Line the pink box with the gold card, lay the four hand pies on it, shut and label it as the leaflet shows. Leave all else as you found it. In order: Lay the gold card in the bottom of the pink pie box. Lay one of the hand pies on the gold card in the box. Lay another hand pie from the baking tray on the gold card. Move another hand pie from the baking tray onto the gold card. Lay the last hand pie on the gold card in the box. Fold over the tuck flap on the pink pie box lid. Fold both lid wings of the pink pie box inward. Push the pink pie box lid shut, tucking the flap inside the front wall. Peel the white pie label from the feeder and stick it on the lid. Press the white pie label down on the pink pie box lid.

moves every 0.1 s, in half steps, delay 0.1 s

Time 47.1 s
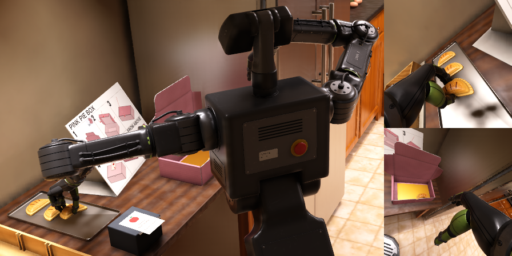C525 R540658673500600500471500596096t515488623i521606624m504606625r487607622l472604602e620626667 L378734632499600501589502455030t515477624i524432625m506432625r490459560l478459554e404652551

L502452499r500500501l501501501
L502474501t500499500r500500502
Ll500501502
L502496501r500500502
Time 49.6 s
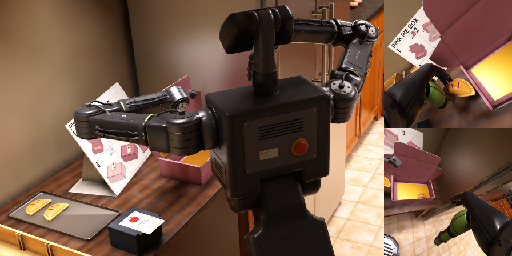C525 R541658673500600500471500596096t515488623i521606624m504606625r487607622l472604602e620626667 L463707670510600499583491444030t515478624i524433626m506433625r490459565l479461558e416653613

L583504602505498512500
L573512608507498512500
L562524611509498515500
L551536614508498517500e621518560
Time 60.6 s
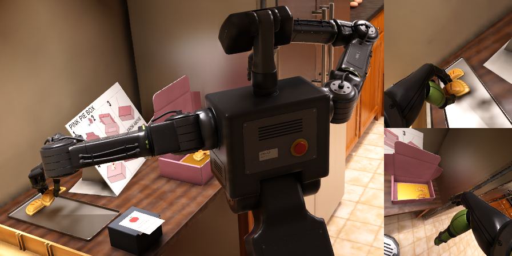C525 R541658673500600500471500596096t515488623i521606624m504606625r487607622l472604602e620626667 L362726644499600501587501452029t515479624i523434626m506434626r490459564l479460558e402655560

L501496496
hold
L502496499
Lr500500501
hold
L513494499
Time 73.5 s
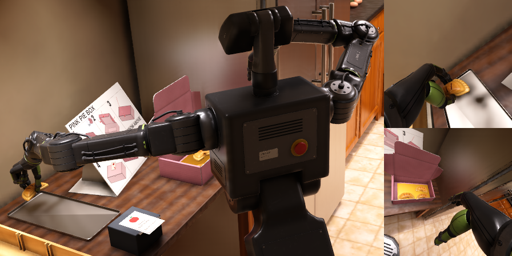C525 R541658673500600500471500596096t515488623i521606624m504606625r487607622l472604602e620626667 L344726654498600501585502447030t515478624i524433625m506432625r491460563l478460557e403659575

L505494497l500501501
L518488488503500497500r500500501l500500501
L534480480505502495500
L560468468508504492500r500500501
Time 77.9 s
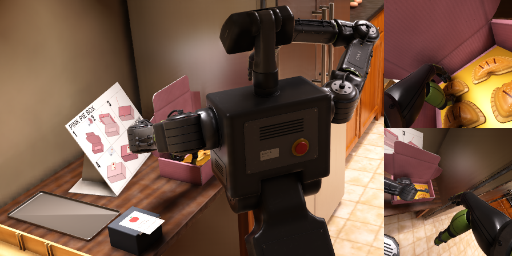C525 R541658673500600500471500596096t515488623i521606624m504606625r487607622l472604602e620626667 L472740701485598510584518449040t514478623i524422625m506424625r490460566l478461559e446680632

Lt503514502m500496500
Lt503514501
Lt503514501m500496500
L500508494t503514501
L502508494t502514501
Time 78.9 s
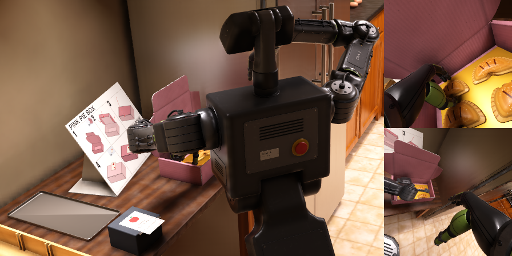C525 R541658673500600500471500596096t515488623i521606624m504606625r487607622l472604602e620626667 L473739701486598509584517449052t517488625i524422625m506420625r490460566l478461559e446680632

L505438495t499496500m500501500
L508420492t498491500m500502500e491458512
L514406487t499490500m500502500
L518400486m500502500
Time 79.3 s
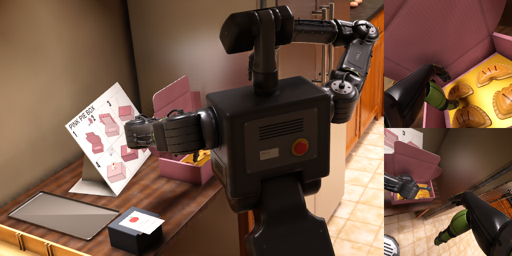C525 R541658673500600500471500596096t515488623i521606624m504606625r487607622l472604602e620626667 L474728700485598510584518449055t516491625i524422625m506420625r490460566l478461559e444674633

L522410485498500499500e501460513
L520428487e504450516
L515450489e505452514
L508470494e504464509
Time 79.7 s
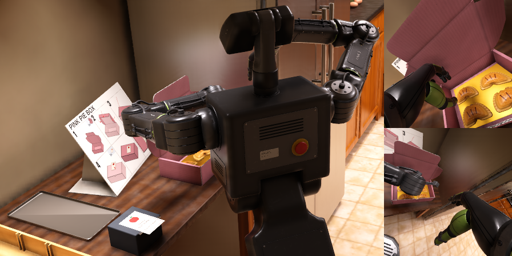C525 R541658673500600500471500596096t515488623i521606624m504606625r487607622l472604602e620626667 L478710697485598509584517449049t515485625i524422625m506422625r490460566l478461559e443665636

L503486497
hold
hold
hold
hold
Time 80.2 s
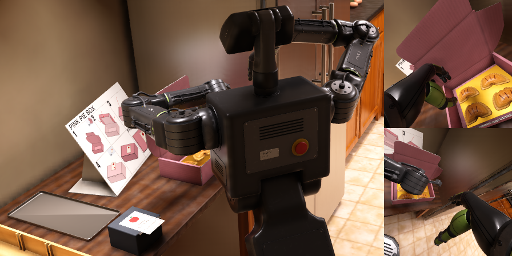C525 R541658673500600500471500596096t515488623i521606624m504606625r487607622l472604602e620626667 L479706696485598509584517449048t515485625i524422625m506422625r490460566l478461559e444660637

L497500495
L495500495
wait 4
Ri501500500r500495501
Rm501500500r500472499l501485506
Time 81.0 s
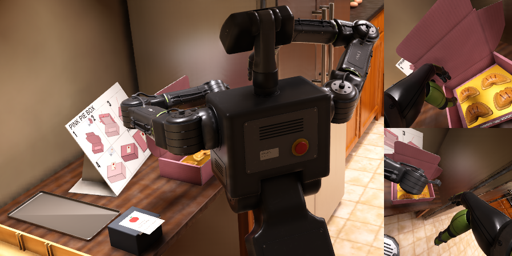C525 R541658673500600500471500596096t515488623i521606624m504606625r487607622l472604602e620626667 L479706696485598509584517449048t515485625i524422625m506422625r490460566l478461559e443660637

Ri502500500m502500500r501440477l505454502
Rr502441452l507437478
Rr505466447l506452454
Rr503492468l504481457
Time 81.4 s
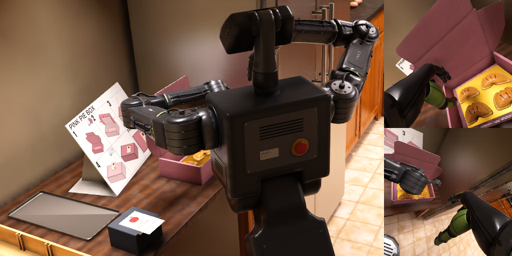C525 R541658673500600500471500596096t515488623i523605624m506606625r488548600l474558604e620626667 L479706696485598509584517449048t515485625i524422625m506422625r490460566l478461559e443660637

Rr500499492l500500479
Rr500500498l501500496
Rr499500497l501500497 B500499502
B499494510
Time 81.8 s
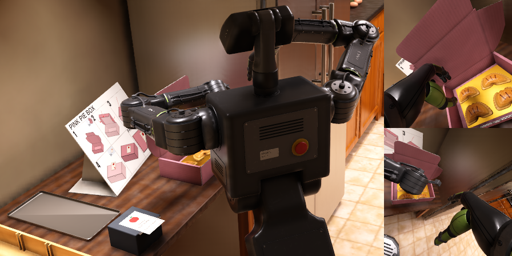C525 R541658673500600500471500596096t515488623i523606624m506606625r491539569l478539562e620626667 L479706696485598509584517449048t515485625i524422625m506422625r490460566l478461559e443660637

B498486524
B497477538
B496469551
B495464560
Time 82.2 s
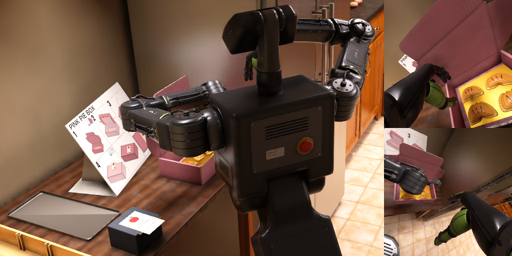C525 R539658674501600500465500594096t515488623i523606624m506606625r490540566l479539560e619626673 L476706693485599508587517455048t515485625i524422625m506422625r490460566l478461559e445660631

B495459568
B496456573
B496455575
B496456574
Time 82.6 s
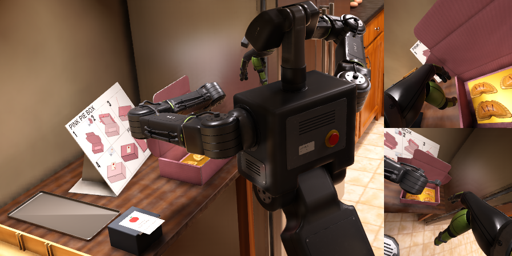C525 R537658676500600500447500585096t515488623i523606624m506606625r490540566l479539560e615626691 L471706682483598505595517473048t515485625i524422625m506422625r490460566l478461559e452660616

B496459570
B496463562
B496469552
B497475541
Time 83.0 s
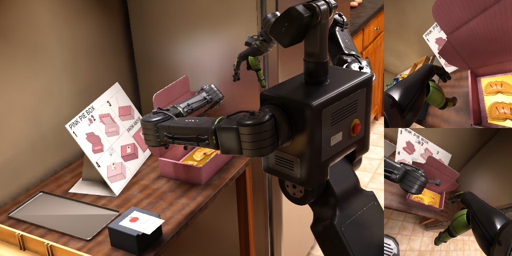C525 R533658679500600500431500572096t515488623i523606624m506606625r490540566l479539560e606626709 L468706671483598501598517493048t515485625i524422625m506422625r490460566l478461559e462660601

B498483528
B499492514
hold
hold
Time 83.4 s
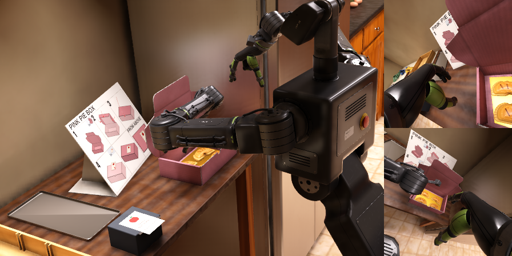C525 R532658680500600500425500566096t515488623i523606624m506606625r490540566l479539560e601626716 L467706666483598499598517502048t515485625i524422625m506422625r490460566l478461559e468660596

hold
hold
hold
hold
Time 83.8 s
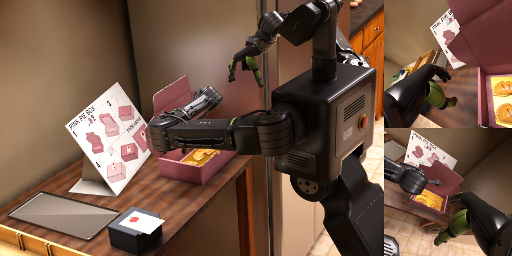C525 R531658679500600500425500566096t515488623i523606624m506606625r490540566l479539560e601626716 L466706665483599500598517502048t515485625i524422625m506422625r490460566l478461559e468660596

hold
hold
R489504510503500497500t500502501i501497501m500498500 Lt500498499i500502500m500502500
R478510529506502491500t500512501i501485501m500488500 Lt500489499i500510500m500505500
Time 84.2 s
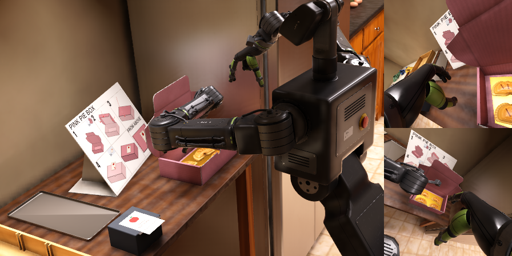C525 R531658679500600500425500566096t515488623i523606624m506606625r490540566l479539560e602626716 L467706666483598499598517502048t515485625i524422625m506422625r490460566l478461559e468660596

R463514555512502487500t500511501 Li500505500m500505500
R451516576514502485500t500513501i500489500m500488500 L500496500t500496500i500505500m500505500
R442508595515500483500t500512500i500490500m500488500 L502486507502504499500t500498500i500503500m500505500e499480504
R437496606512500485500t500512500i500488500m500488500 L506472518503510497500t500501500i500501500m500501500e498462506
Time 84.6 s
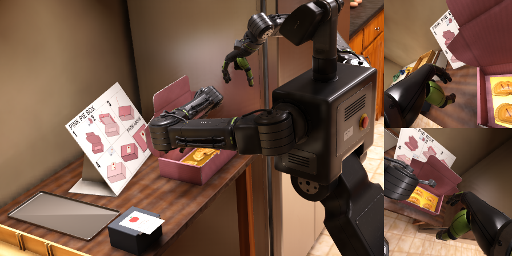C525 R524661691509599507425502567078t515500624i524591625m506594625r490540566l479539560e597628716 L467706666483598499598517502033t515476624i524429625m506427625r490460566l478461559e468660596

R438486610509500488500t500511500i500489500m500488500 L508450533505518495500t500496499i500502499m500502499r500500498l501500499e500458508
R440480613507498489500t500511500i500488500m500488500e465492491 L509432544508524494500t499500500i500501500m500501500r500500501l501500500e498460508
R440476613506496493500t500510500i500488500m501488500 L511416552510530492500t500497500i500502500m500503500r500500499l500500499e499460504
R438474612503496497500t500509500i500494500m501489500 L510402558513532491500t500498500m500502500r500500497l500500498
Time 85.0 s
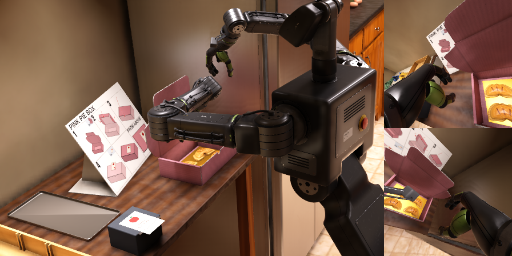C525 R512659715520597513426507567049t515514625i524577626m506579625r490540566l479539560e591628715 L468697673486599504599514490029t515475624i524431625m506430625r490460565l479461559e468652597

R438490612498494499500t500508500i500496500m500495500 L510402558515532489500t500499500i500499500m500501500r500500501l500500501
R436502610493490502500t500503500m500497500 L507398562517532490500t500497500i500501500m500502500r500500499l501500500
R439532600490488508500t500499500 L502402563521530491500t500501500i500499500m500500501r500500502l500500502e507464506
R444562582484486512500t500504499i499496499m500496499 L499406568523528491500r500500501l500500501
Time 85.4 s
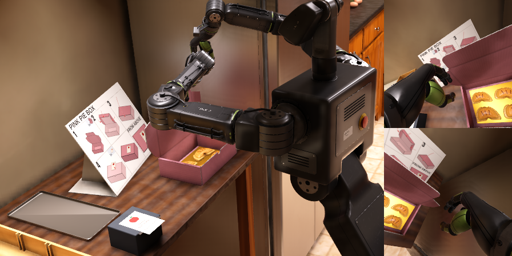C525 R498657740522597512423510563031t515524625i524569626m506570625r490540566l479539560e579628711 L470676686496599516594509468026t515473624i524432625m506432625r490460565l479461559e469643599

R455580554483486516500t500502500i500499500m500499500 L492420579527524492500m500499500
R468586529485488517500 L488436588528522495500
R480570511491492512500 L482462584526516496500
R491546502494494509500i500501500m500501500e493524502 L481484574523510500500t500500501
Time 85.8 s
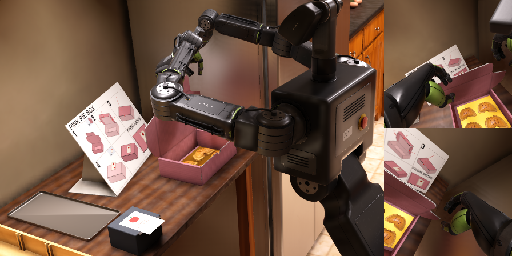C525 R488673753513599501417510554027t515525624i524567626m506567625r490540566l479539560e570638709 L469659704506594533587511452028t515474624i524431625m506432625r490460566l478461560e472639603

R497520495 L484500554516506500500
L489504534512502501500
L494504515
hold
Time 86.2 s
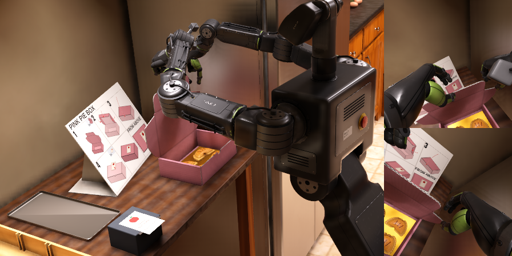C525 R487680754510600499415509551029t515525625i524568626m506568625r490540566l479539560e571642710 L466657718509590543584517449028t515474625i524431625m506432625r490460566l478461560e476641609

hold
hold
L501498496
hold
R500496492
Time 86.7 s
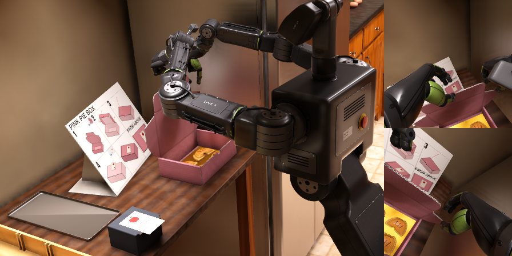C525 R487680754509600499415509552029t515525625i524568626m506568625r490540566l479539560e571642710 L466658719508589544584517449028t515474625i524431625m506432625r490460566l478461560e477641609

hold
R500496492
hold
hold
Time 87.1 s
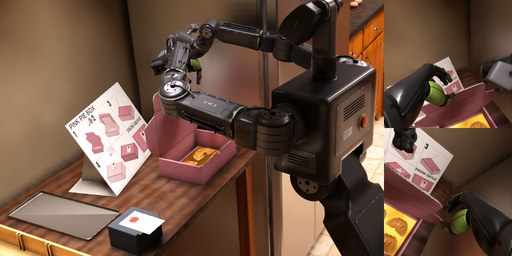C525 R486680753509600499415509552029t515525625i524568626m506568625r490540566l479539560e571642710 L466658719508589544584517449028t515474625i524431625m506432625r490460566l478461560e477641609

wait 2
L501498496e507528512
Le512548518
Le515550521
Re491506496 L499500496e518546519
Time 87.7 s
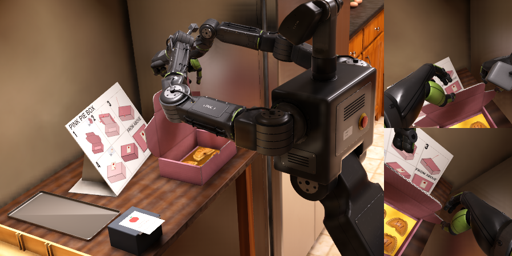C525 R486679753509600499415509552029t515525625i524568626m506568625r490540566l479539560e571641710 L466657719508589544584517449028t515474625i524431625m506432625r490460566l478461560e478646611

Le522544520
Le524540519
L501500496e529538524
Le533536525
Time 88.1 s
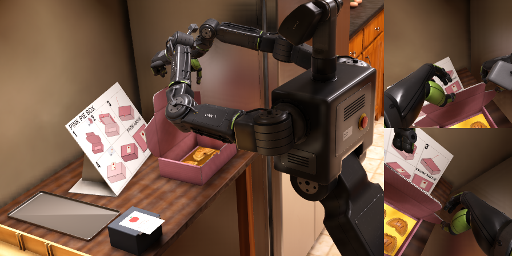C525 R486679753509600499415509552029t515525625i524568626m506568625r490540566l479539560e570642710 L466658719508589545584517449028t515474625i524431625m506432625r490460566l478461560e482655615

Le535534524
L501500496e528522520
L501500496500500500500
L499498496
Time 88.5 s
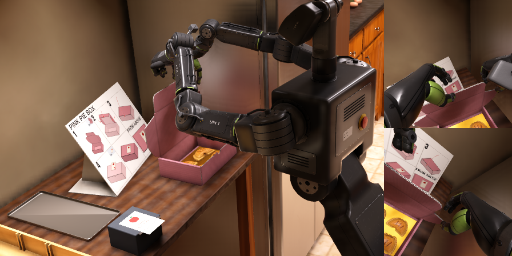C525 R487680753509600499415509552029t515525625i524568626m506568625r490540566l479539560e570642710 L466658719509589545584517449028t515474625i524431625m506432625r490460566l478461560e488662619

R501498496
hold
hold
hold
Re489518495
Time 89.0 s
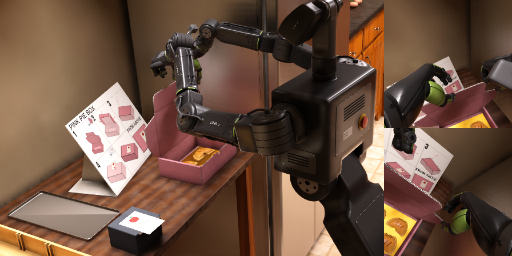C525 R486680753509600499415509552029t515525625i524568626m506568625r490540566l479539560e570642710 L466658719509589544584517449028t515474625i524431625m506432625r490460566l478461560e488663619

Re485526494
Re486528492
R502500494e484524492 Le502500501
R502498494500500500500e482524489 Le501498502
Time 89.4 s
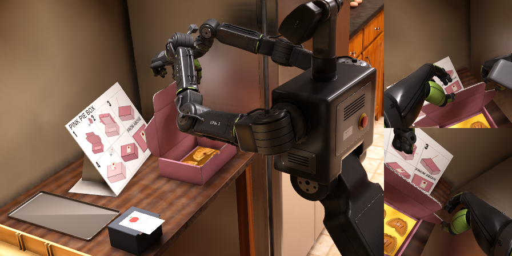C525 R486679753509600499415508552029t515525625i524568626m506568625r490540566l479539560e569646709 L466658719508589544584517449028t515474625i524431625m506432625r490460566l478461560e488663619

Re479522486
Re477520484
R501498496500500500500e475524483 Le503498503
Re470530480
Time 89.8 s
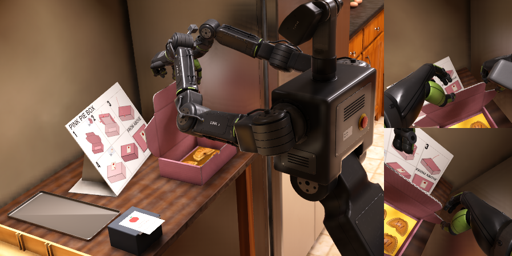C525 R486679753509600499415509552029t515525625i524568626m506568625r490540566l479539560e567650708 L466658719508589544584517449028t515474625i524431625m506432625r490460566l478461560e488663619

Re476524481
hold
hold
hold
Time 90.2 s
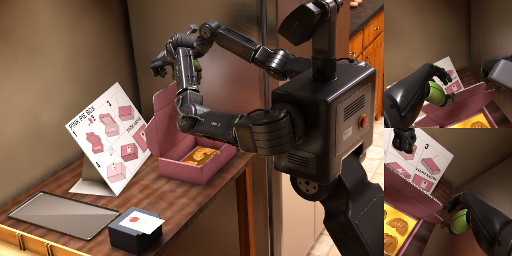C525 R486680753509600498415509552029t515525625i524568626m506568625r490540566l479539560e564655706 L466658719509589544584517449028t515474625i524431625m506432625r490460566l478461560e488663620

hold
hold
L501512498e493500494
L501528498e487504488
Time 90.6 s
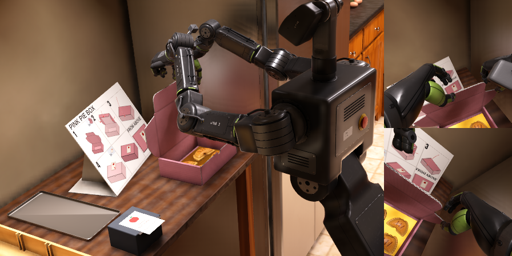C525 R487680753509600499415509552029t515525625i524568626m506568625r490540566l479539560e564655706 L466658719508589545584517449028t515474625i524431625m506432625r490460566l478461560e488663620

L501540498e485510486
L502544501e487512486
L500542500e485506486
L501530498e488504489
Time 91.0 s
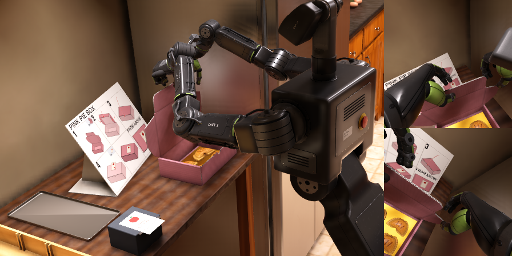C525 R486680753509600499415509552029t515525625i524568626m506568625r490540566l479539560e564655706 L466667720509589544584517449028t515474625i524431625m506432625r490460566l478461560e485665616

L501514496e495500497
hold
hold
hold
hold
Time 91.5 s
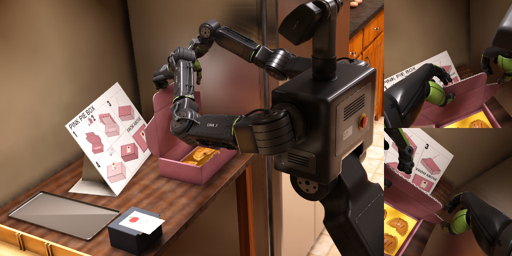C525 R486680753509600499415509552029t515525625i524568626m506568625r490540566l479539560e564655706 L466670720509589544584517449028t515474625i524431625m506432625r490460566l478461560e484666615

hold
hold
hold
L501496496
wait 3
Lt500494500i500504500m500505500
hold
Lt500494500i500504500m500505500
Lt500494500i500504500m500505500
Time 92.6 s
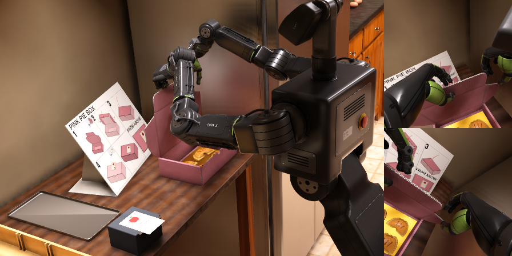C525 R486680753509600499415509552029t515525625i524568626m506568625r490540566l479539560e564655706 L466670720509589544584517449023t515472625i524433625m506434625r490460566l478461560e484666615

Lt500495500i500504500m500505500
Lt500495500i500504500m500505500
Lt500494500i500504501m500505500
Lt500494500i500504501m500505500
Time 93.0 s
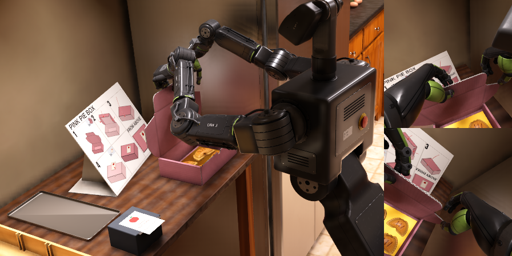C525 R486680753509600499415509552029t515525625i524568626m506568625r490540566l479539560e564655706 L466670720509589544584517449010t515464625i524439625m506441625r490460566l478461560e484666615

Lt500494500i500505500m500505500
Lt500496499i500507499m500506499
Lt500498499i500507499m500501499
Lt500492497i499504499m500504498
